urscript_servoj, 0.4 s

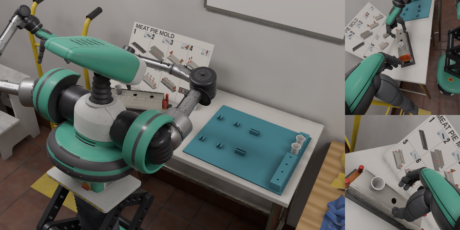R joints 110 3 -88 101 66 -78 72, 407 186 140, 1 -1 -100, 86 50 1, 49, tips 15 15 125, 24 78 125, 6 78 126, -10 40 66, -21 39 59. L joints 107 117 -71 105 134 -105 -44, 245 461 228, -19 -15 -97, -62 78 0, 96, tips 15 12 123, 21 -106 124, 4 -106 125, -13 -107 122, -28 -104 102. Torso joints 216. Base. Camera -648 -762 1105, 64 44 -63, 58 -82 2
servoj([1.9237, 0.0495, -1.5411, 1.7714, 1.1463, -1.3591, 1.2597]) # right
rq_move(126) # right
set_thumb([0.015, 0.015, 0.125]) # right
set_index([0.024, 0.078, 0.125]) # right
set_middle([0.006, 0.078, 0.126]) # right
set_ring([-0.010, 0.040, 0.066]) # right
set_little([-0.021, 0.039, 0.059]) # right
servoj([1.8660, 2.0432, -1.2313, 1.8378, 2.3370, -1.8289, -0.7603]) # left
rq_move(0) # left
set_thumb([0.015, 0.012, 0.123]) # left
set_index([0.021, -0.106, 0.124]) # left
set_middle([0.004, -0.106, 0.125]) # left
set_ring([-0.013, -0.107, 0.122]) # left
set_little([-0.028, -0.104, 0.102]) # left
set_torso([0.216])
set_base([0.000, 0.000, 0.0000])

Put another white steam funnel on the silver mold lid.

servoj([1.9130, 0.3257, -1.5394, 1.9655, 1.1369, -1.4259, 1.3173]) # right
set_little([-0.021, 0.039, 0.060]) # right
servoj([1.8666, 2.0426, -1.2290, 1.8380, 2.3371, -1.8300, -0.7588]) # left
set_base([0.000, 0.000, 0.0002])
